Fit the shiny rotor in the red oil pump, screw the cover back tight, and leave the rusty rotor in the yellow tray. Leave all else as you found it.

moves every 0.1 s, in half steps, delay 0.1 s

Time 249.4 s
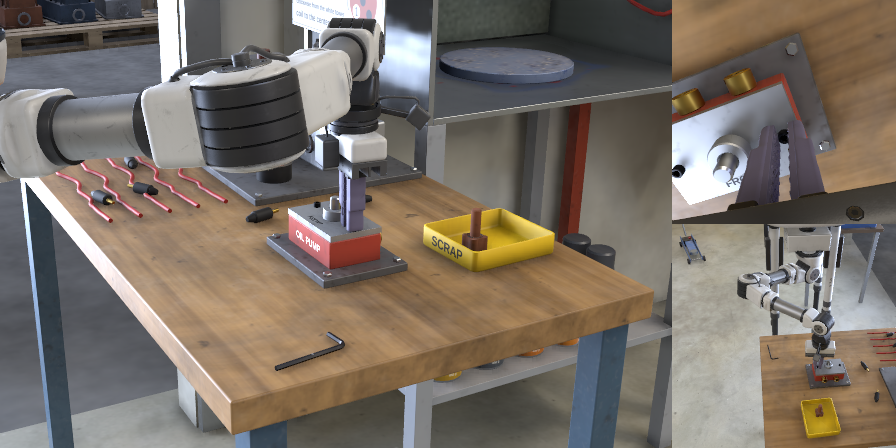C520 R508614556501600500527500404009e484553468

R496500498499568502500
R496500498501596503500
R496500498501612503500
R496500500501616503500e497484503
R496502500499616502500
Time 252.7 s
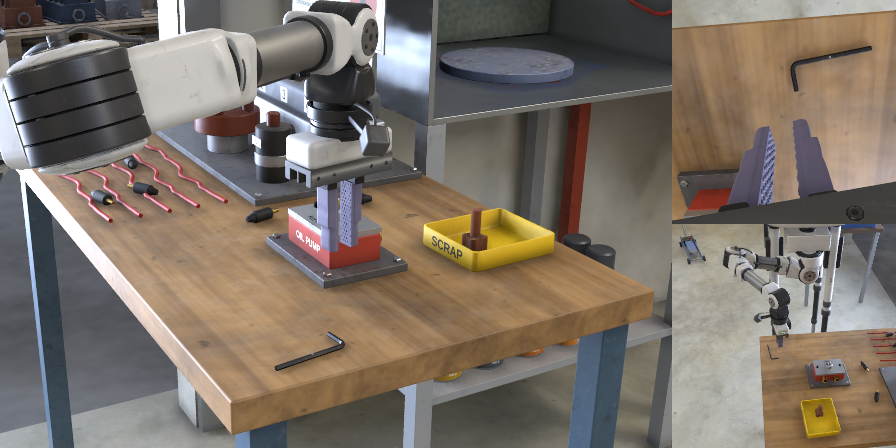C520 R503606506500600500420500440016e451545432

R500572489
R499556497
R499530502
hold
R500502500500502500500
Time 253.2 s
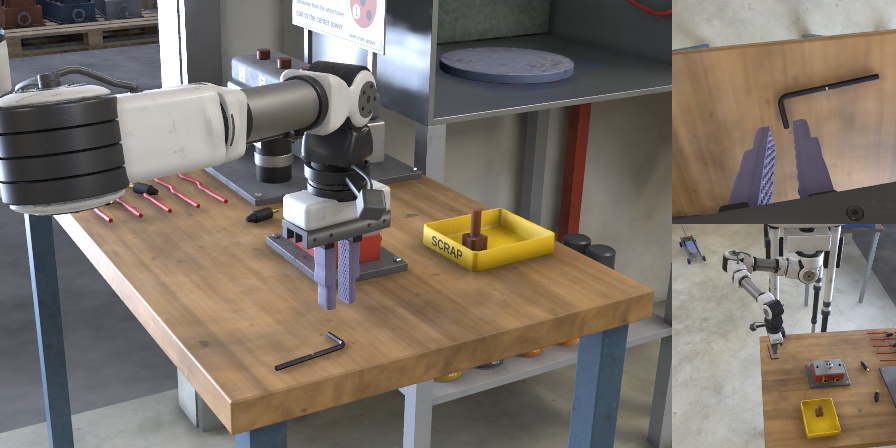C520 R503618505500600500420500441016e452550431

hold
hold
R500522500
R500544500
R499552502500502500500
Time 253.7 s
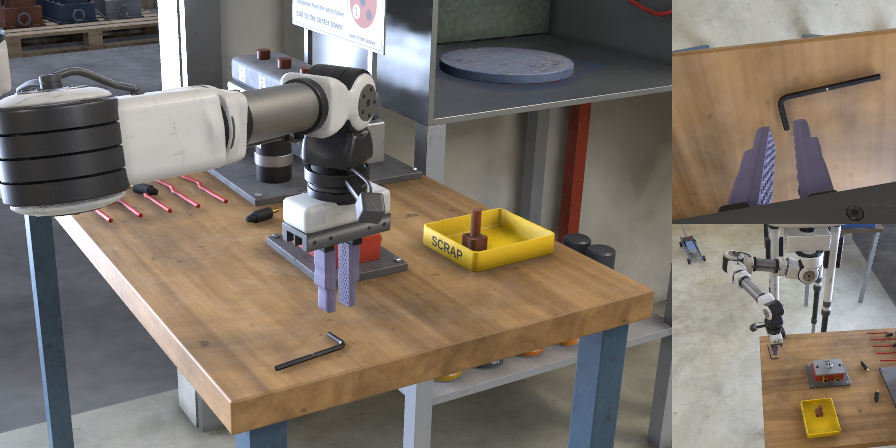C520 R503622505500600500419500441016e452552431

R499542502
R500530500
R501518498
R501508498
R500502500
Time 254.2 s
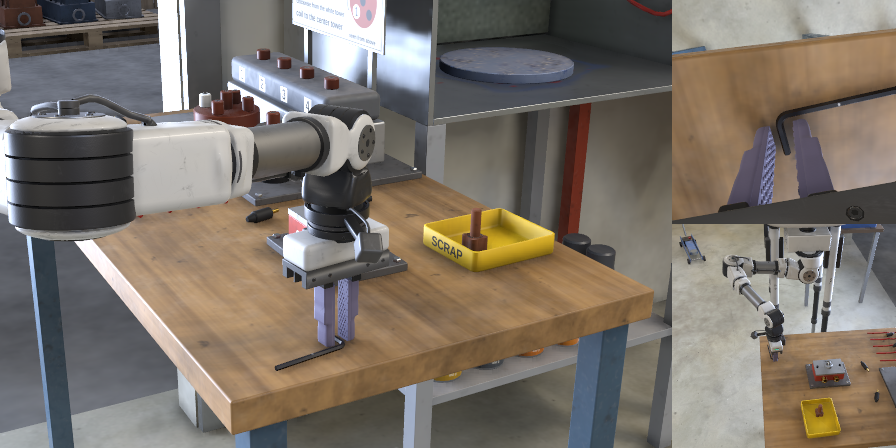C520 R503629505500600500419500442016e453555431

hold
hold
R500502500500500500484
hold
hold
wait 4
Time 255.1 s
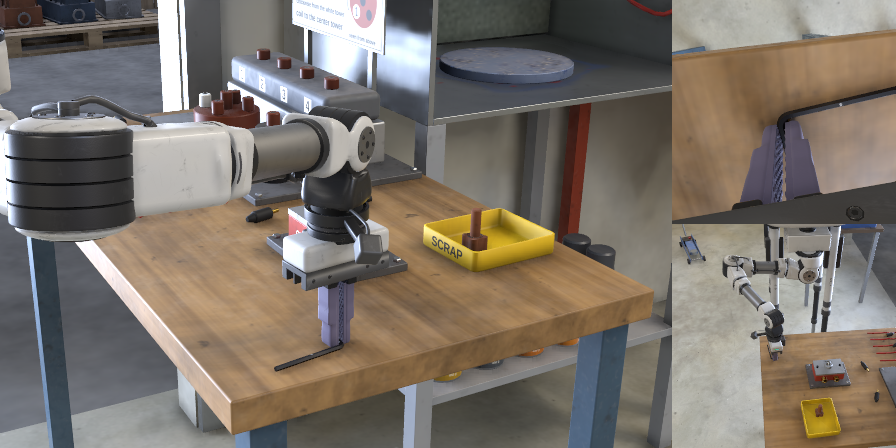C520 R503629505500600500419500442004e453555431

hold
R498486499500500500509e498482499
R497472497e494476498
R495462496e491476496
R492464494
R492462494
R490466493500500500509
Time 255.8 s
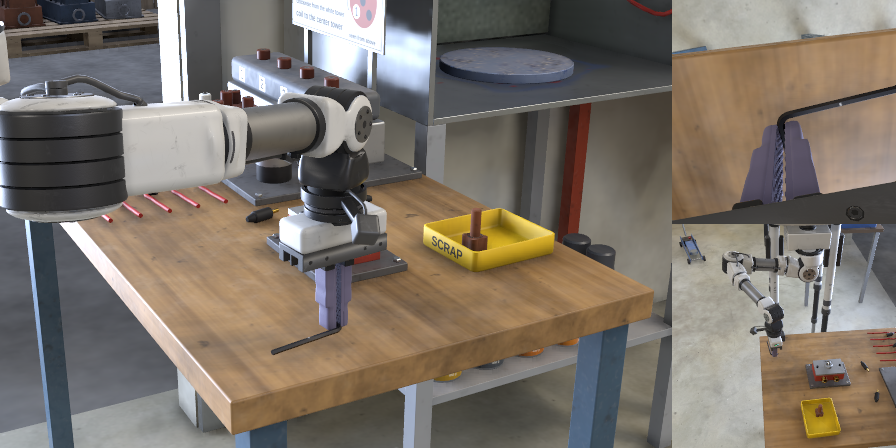C520 R502622504500600500419500442005e451550430

R493480495500500500509
R497492497500500500509
R500500500500500500509
hold
R500496500
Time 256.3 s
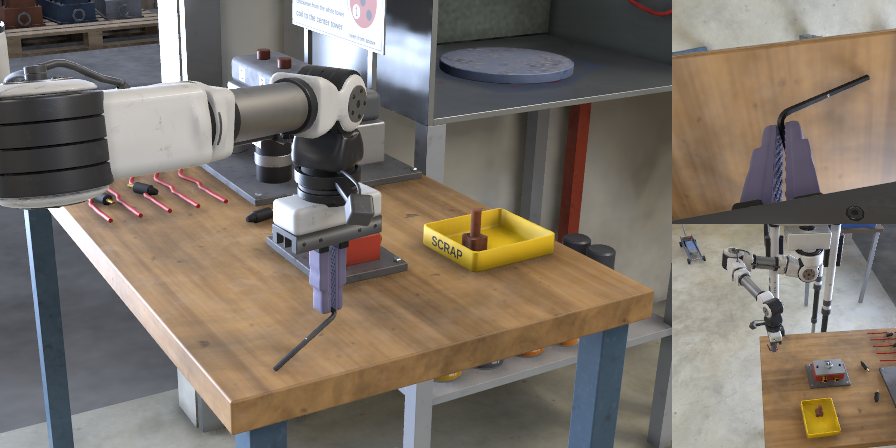C520 R501618503500600500418500442005e449549429

R501472503
R505448509500502500500
R522452540500504500500
R538472573500504500500
R552490596499504502500
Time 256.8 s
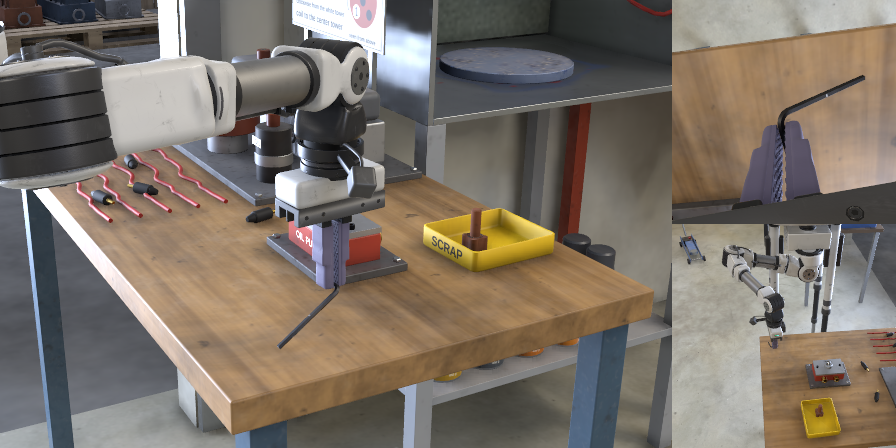C520 R504610508500600500417500444005e456544435

R556496602500504500500
R556498607501506498500e584506588
R556500607501506498500
R558502608
R559500606501504498500
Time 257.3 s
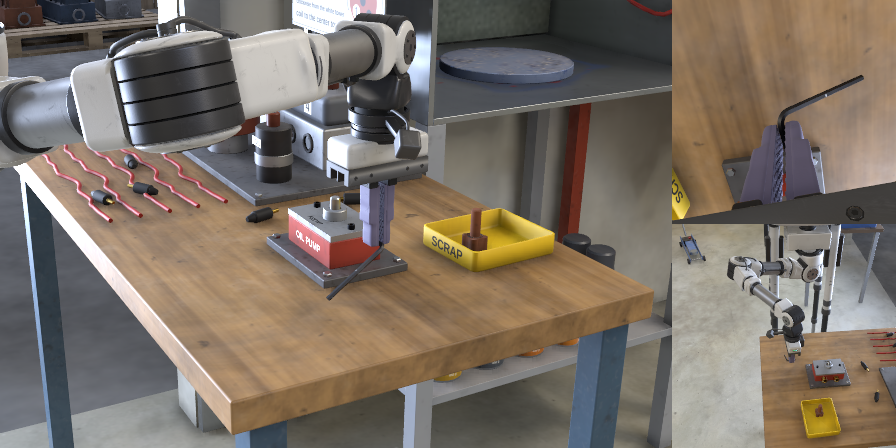C520 R518609535499600499415499447005e477544458

R557500605501506498500
R557500605
R557500605500504500500
R557500605502504501500
R554500602503504499500
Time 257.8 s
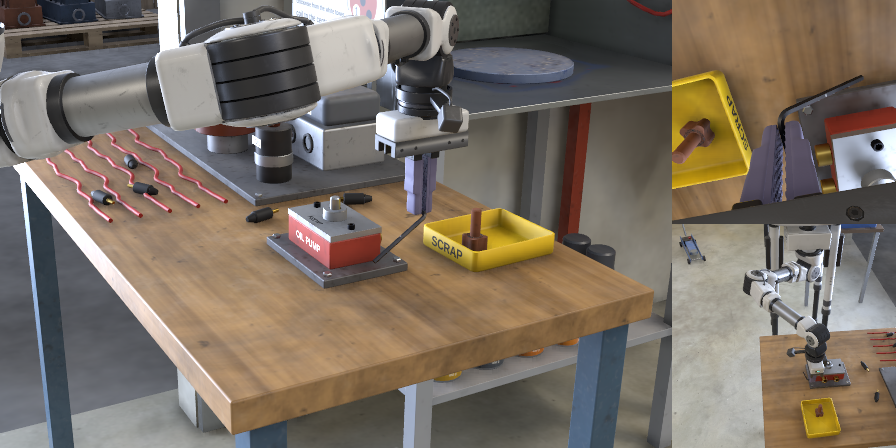C520 R533609562499600499413499450005e489547487

R546502590501504498500
R516508550
R485516509
R470522483
R471524481
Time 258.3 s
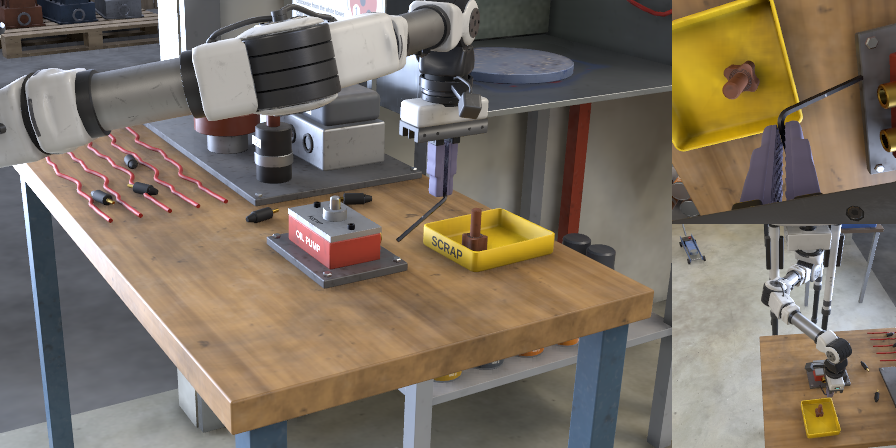C520 R536612575500600499412500452005e491549497

R478522486
R483512488
R484494491
R484480491
R484476491
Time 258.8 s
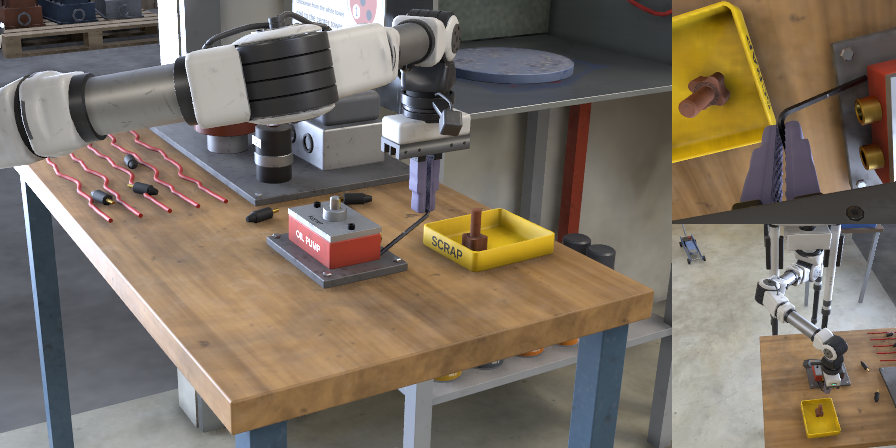C520 R532614572500600500412500452005e490549492

R483478488
R482480486
R480482485
R478484486e494494478
R476488485e493494475
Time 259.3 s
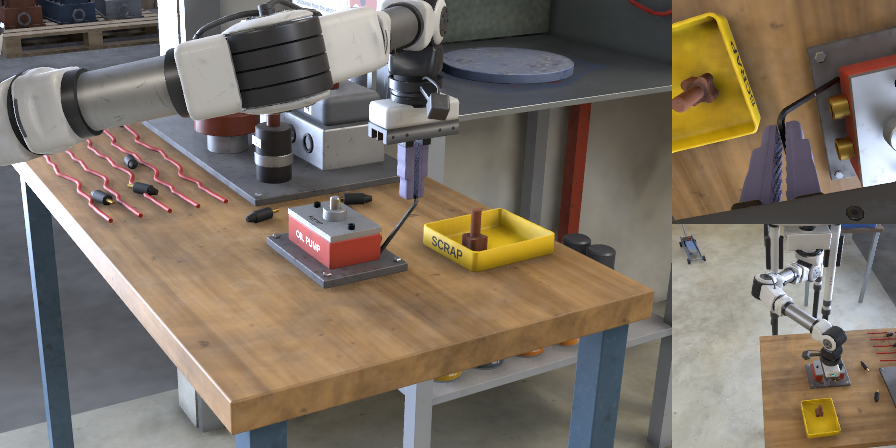C520 R527608569500600500412500452006e488545487

R475490483e493494475
R475492483
R475496483
R475498483
R473500482
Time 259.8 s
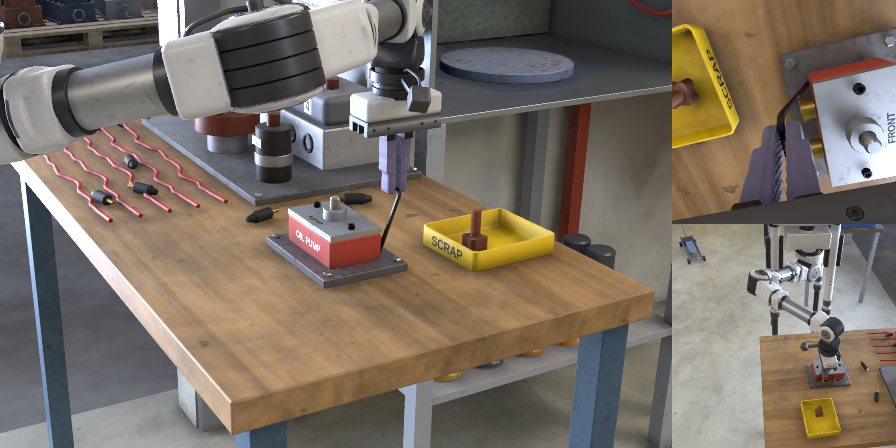C520 R520606565500600500412500452005e486543481

R475502483
R483502488
R495502496
hold
hold
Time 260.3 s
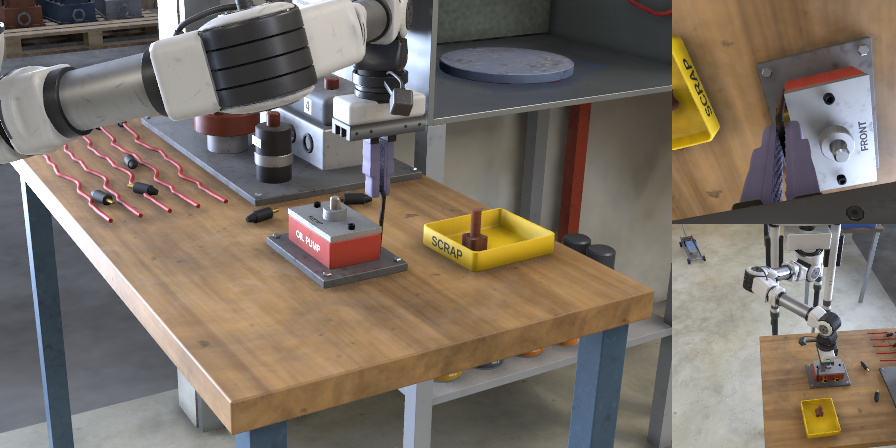C520 R517606562500600500412499452005e485543477

R500494500500500500490
R500484500
R500476500
R502472501
R502470501
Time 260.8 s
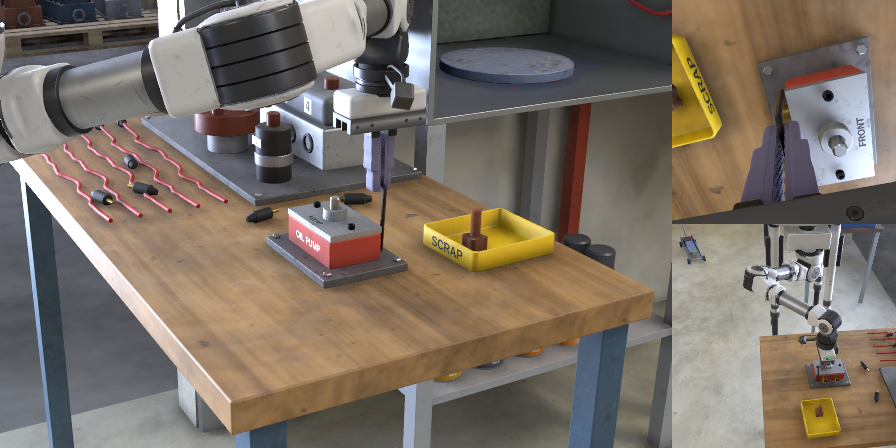C520 R516602562500600500412499452004e485541478

R502466501500496500500
R500464500500478500500
R499464497502456501500
R497468492503428503500
R497470488504406506500
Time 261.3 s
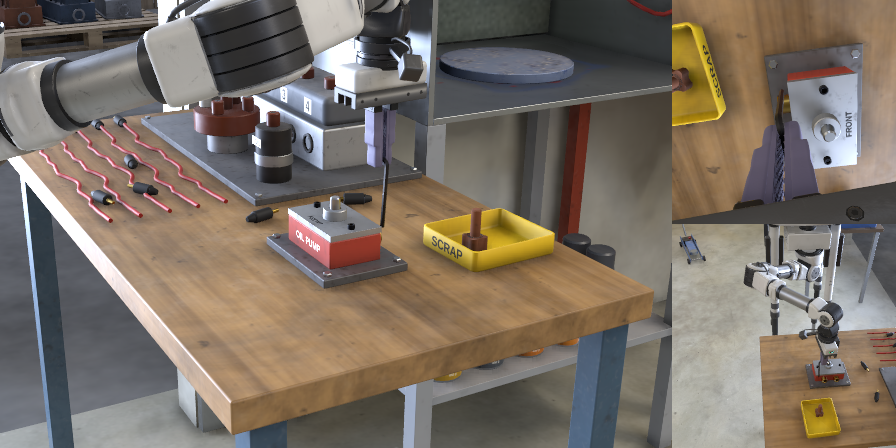C520 R517593562499600501430500429004e484539477

R493476486503396508500
R489484485503394508500e507528494
R482494481501392509500e507532494
R478500480499392508500e505520498
R477502482499392508500e498494499
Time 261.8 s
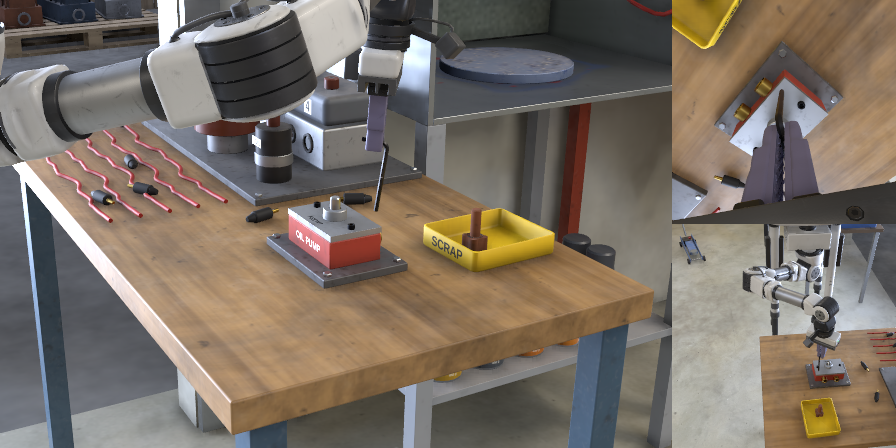C520 R513589558491600498516499401004e485545476

R478502484497392507500e496480505
R481502489495392507500e494472508
R483502493493396506500e499482513
R485502494493414506500
R487502494494436504500
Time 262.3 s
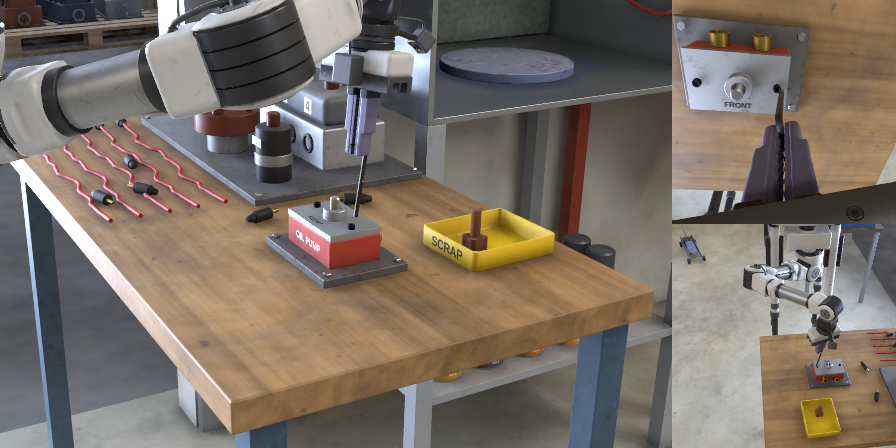C520 R508590555492599485587500451004e485541478

R492502499497464501500
hold
hold
hold
R501502503502500501500
R503506503504500500500
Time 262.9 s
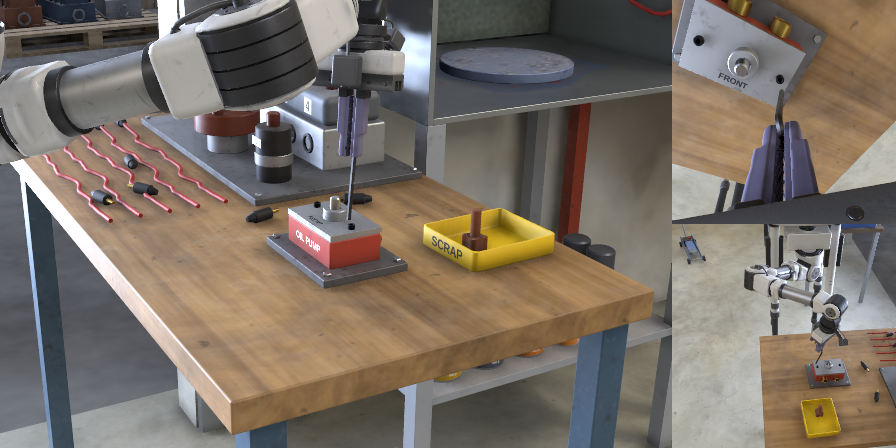C520 R507590555494598483594500465004e485542478

R502508505505500498500
R502506505
R500506504503500499500
R501506503
R500506500
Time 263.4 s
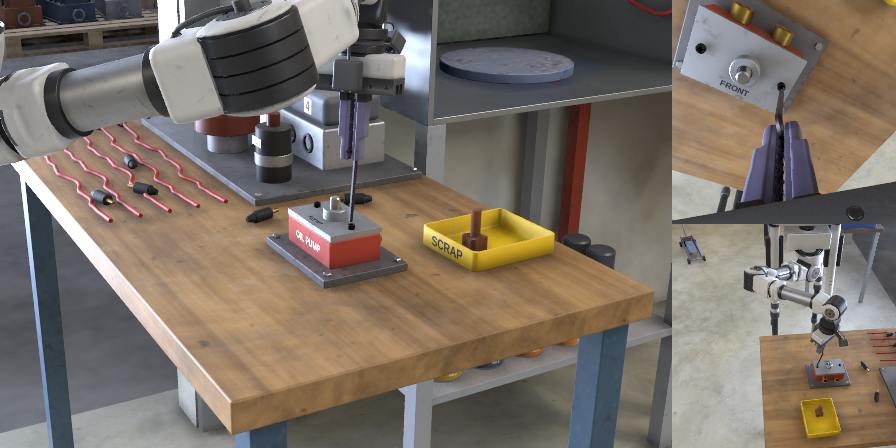C520 R508592556495599487594500465004e485543477

R500506500
R499504497505500498500
R498504495511500496500
R498504490516500494500
R495504487518500493500
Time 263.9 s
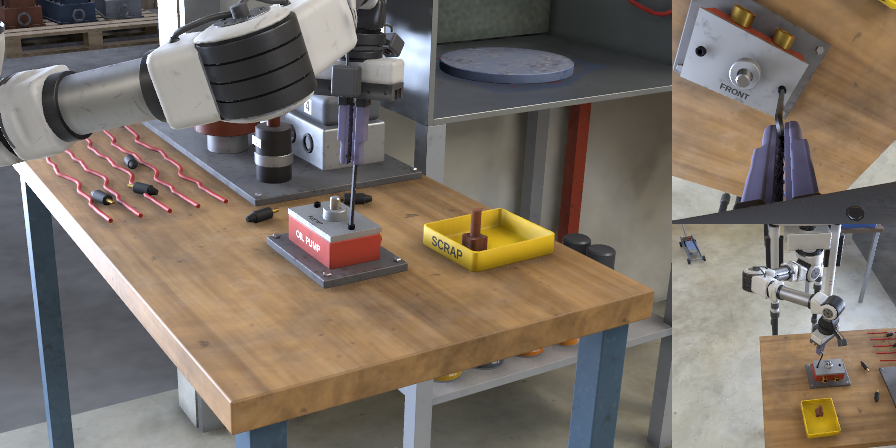C520 R507593555498600493594500465004e484545472

R496504485520500493500
R496504485520500493500
R498504490
hold
hold
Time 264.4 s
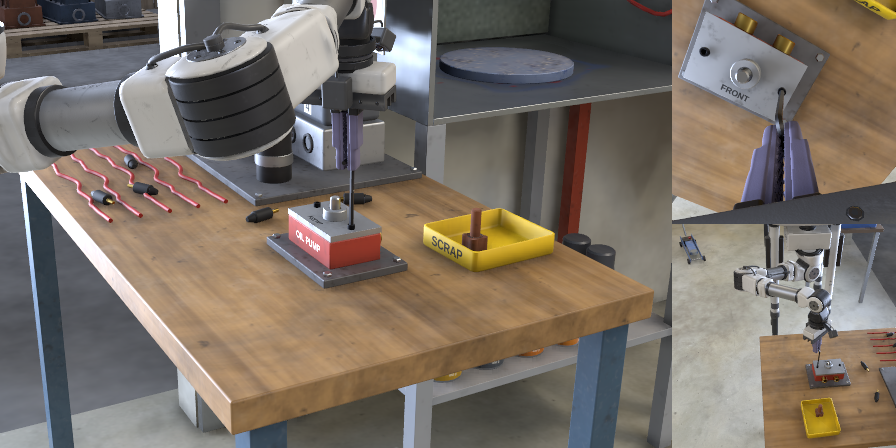C520 R507593552503600506594500465004e480548462

R500506500500506500500
R499508502500514500500
R497508503499524502500
R497508503499530502500
R497502503500532500500
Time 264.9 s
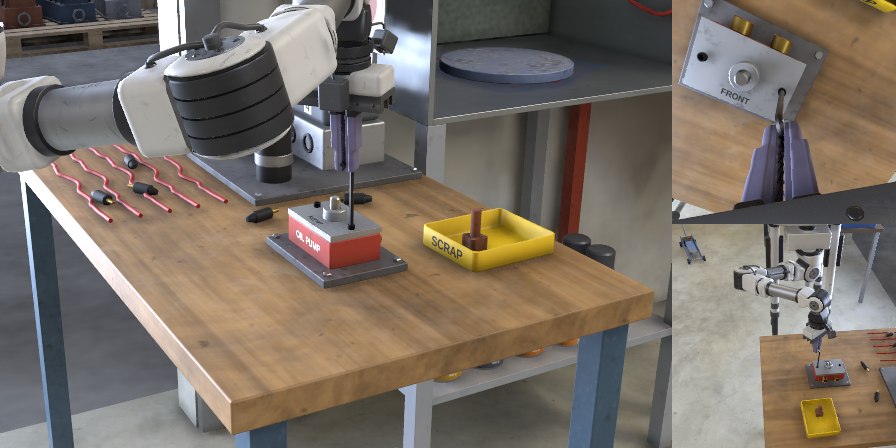C520 R506594552503600506589500455004e480547463

R497502503500534500500
R497502503500536500500
R497502503500536500500
R497502503500534500500
R498502504499534502500
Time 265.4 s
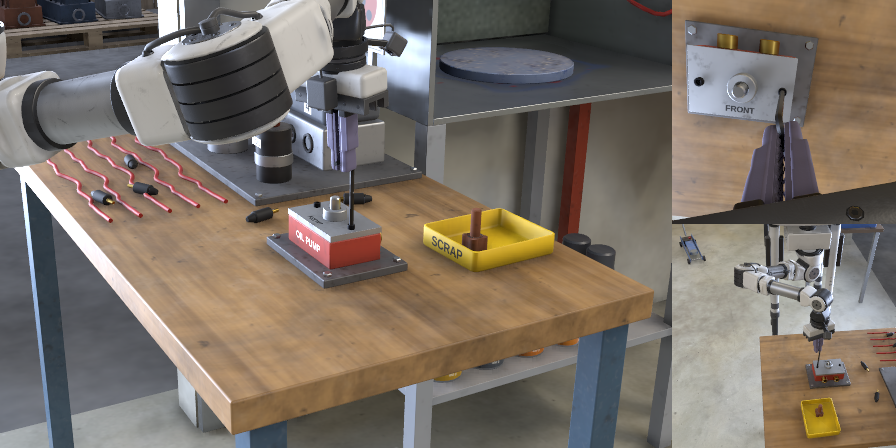C520 R505594553505600504571500430004e480544463

R498502504499534502500
R498502504500534500500
R497502503500534500500
R498502504500534500500
R498502506500536500500
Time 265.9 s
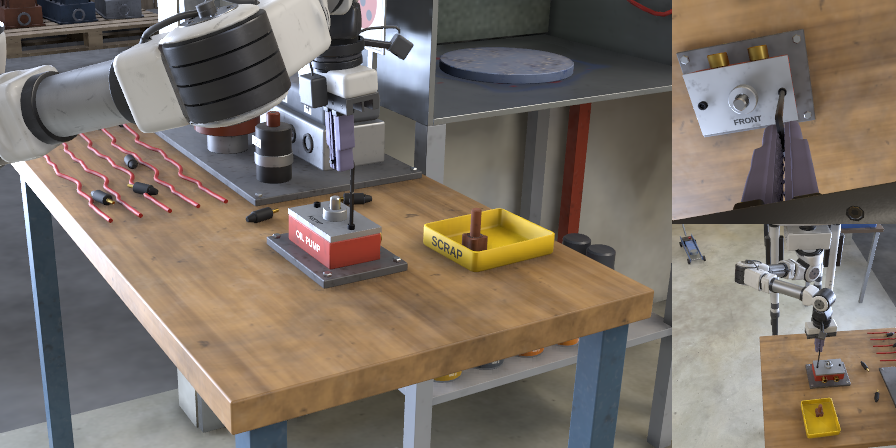C520 R505594554506600503545500411004e479541464

R498502506499536502500
R498502506499536502500
R498502504501534503500
R498502504502536501500
R500502504500534500500
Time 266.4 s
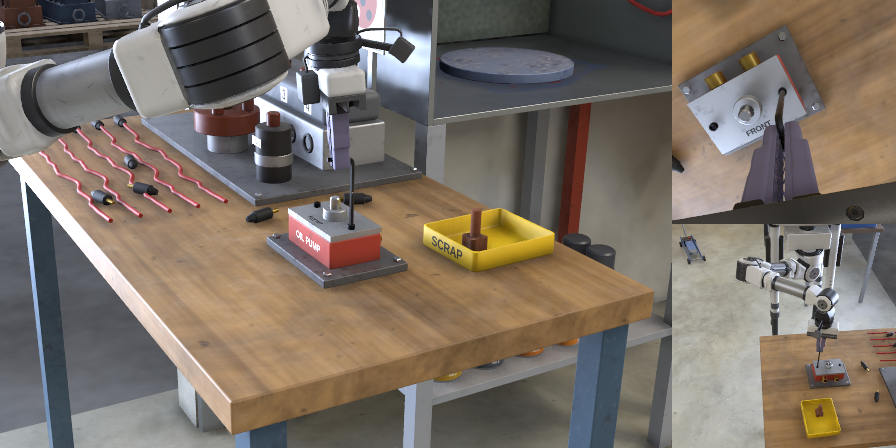C520 R504594555506600501516500401004e479537466

R500502504499528502500
R501502503499520502500
R499502502500514500500
R499502502500512500500
R501502503500514500500
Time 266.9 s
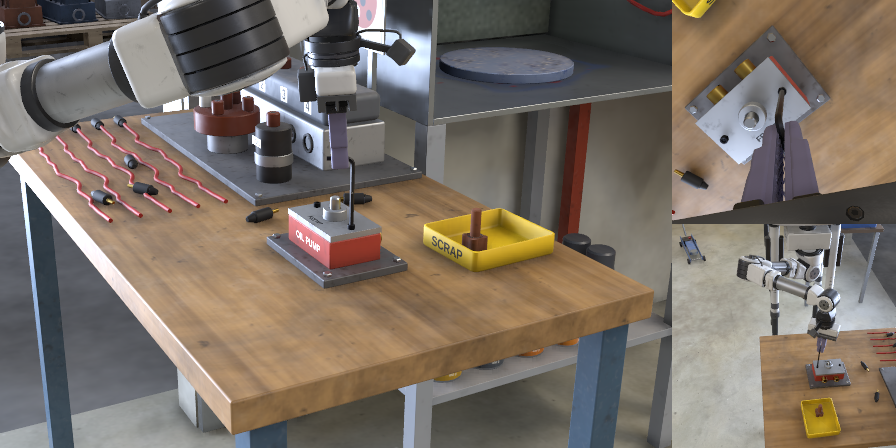C520 R504594556507600500501500400004e479535468

R501502503502514501500e503504503
R501502503502514501500
R501502503500514500500e506512502
R501502503500514500500
R501502503500514500500e507516503
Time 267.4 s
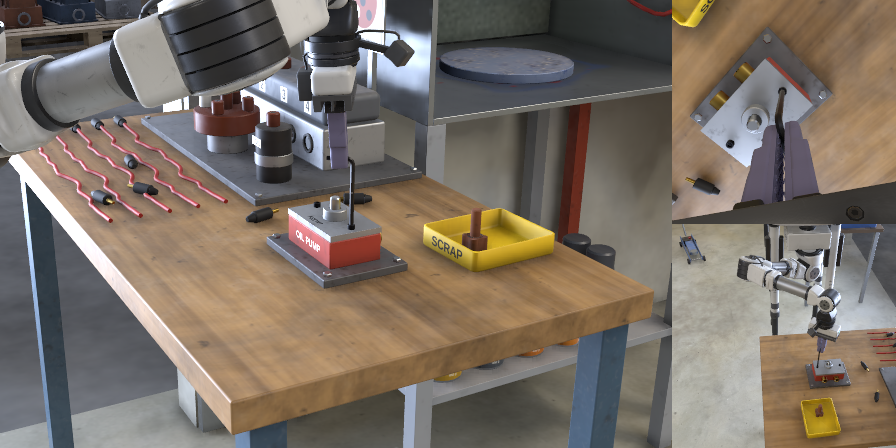C520 R504594556506600499491500400004e480537468

R501502503500514500500
R500500500500500500500e500500500
Re496494498
hold
hold
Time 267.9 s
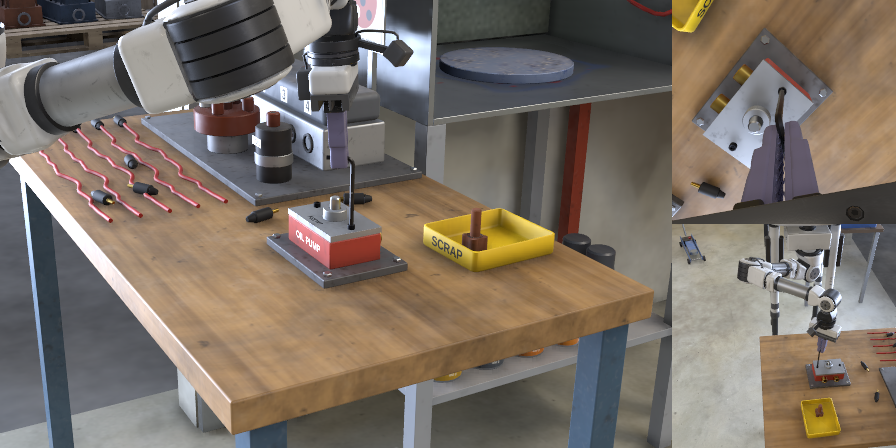C520 R504594556506600499488500401004e480537468

hold
R500500500500496500500
R501500498500490500500
hold
R500498500
R500494500
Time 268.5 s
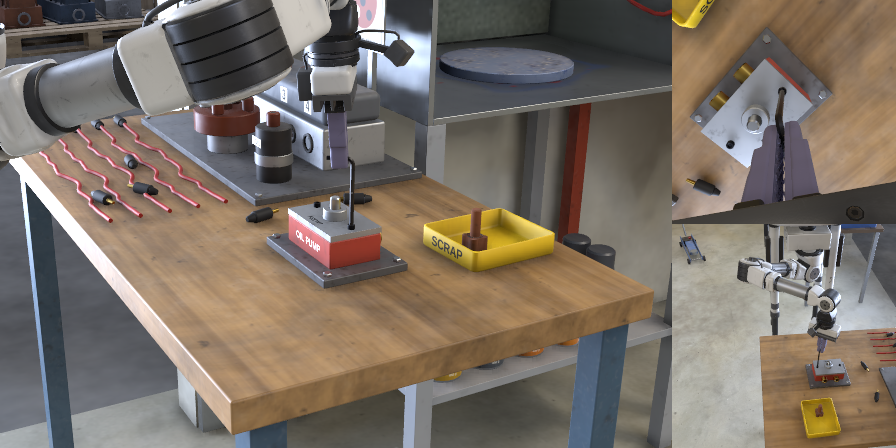C520 R504594556506600499492500400004e480538468

R500490500
R500486500
R500480500
R499468502500502500500
R498462504
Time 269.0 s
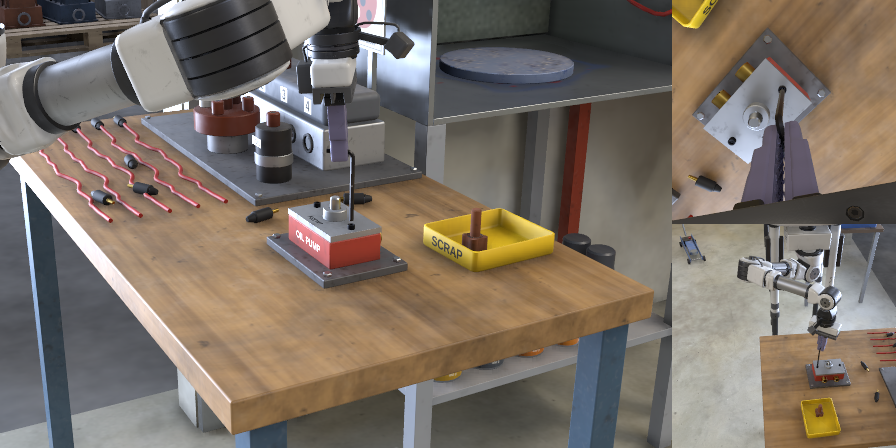C520 R504589556506600499492500400004e479535468

R495466511500476504500
R490476518499444508500
R487486529498418510500
R483494539496408509500
R483498545494402508500
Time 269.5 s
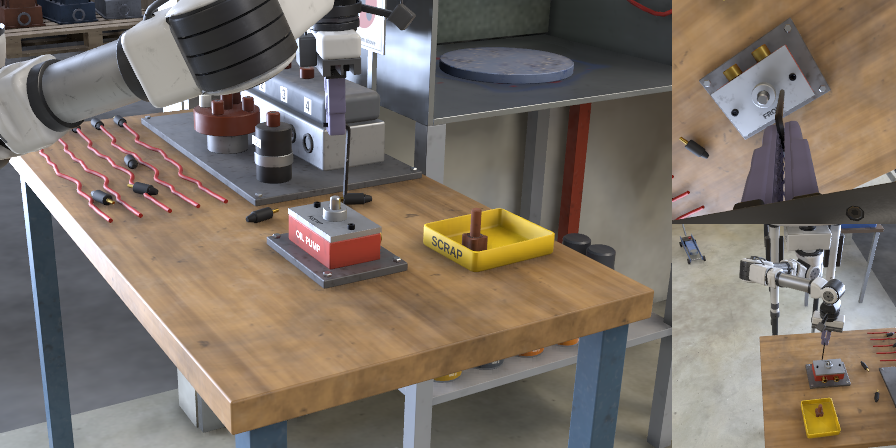C520 R502583560501600500533500406004e482538474

R482500547494402508500
R482502547492402508500
R482504547491402507500e514496565
R485516539489400504500e509492556
R491526527488404502500
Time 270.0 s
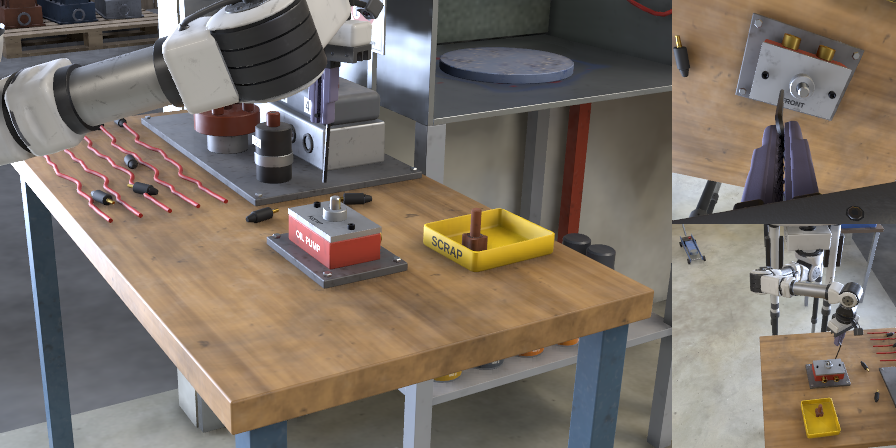C520 R498584572497600492593500464004e487540490

R496532514491420501500
R499528506494442499500e503504512
R499516502498468499500e498494504
R499504502
hold
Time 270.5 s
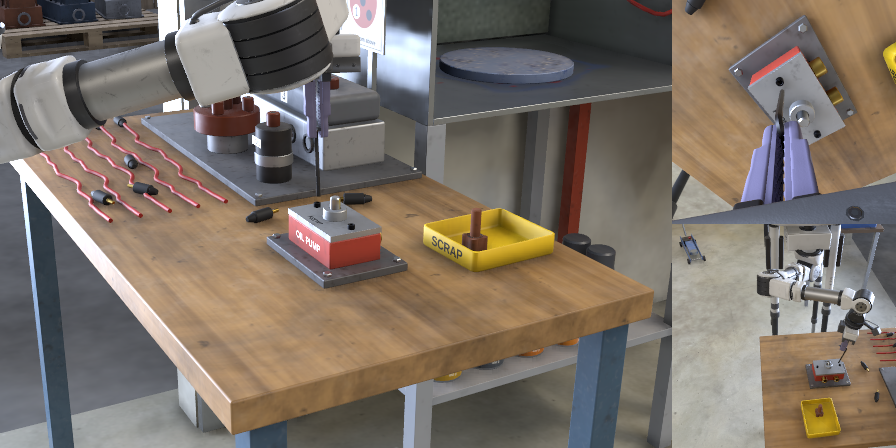C520 R497590575503599486599499517004e488541493

hold
R500504500
R499506502499500502500
R500508504
R499508506
